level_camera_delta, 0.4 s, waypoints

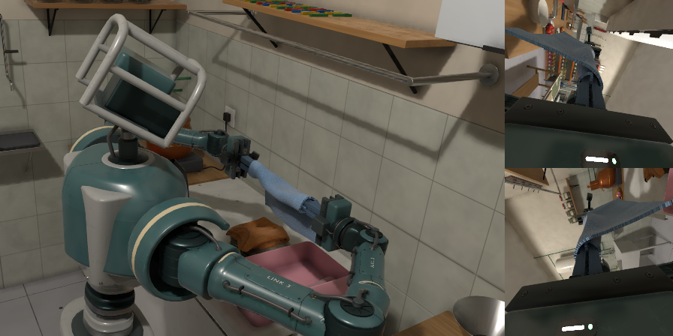R 163 530 1066, -53 0 85, -2 100 -2, 3. L 49 533 1253, 53 -1 -85, 4 -100 3, 3. Base. Camera 927, 3 39 92, 100 -8 0

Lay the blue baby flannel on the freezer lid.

R498503499516500474499 L497503499517500474497 B500500500
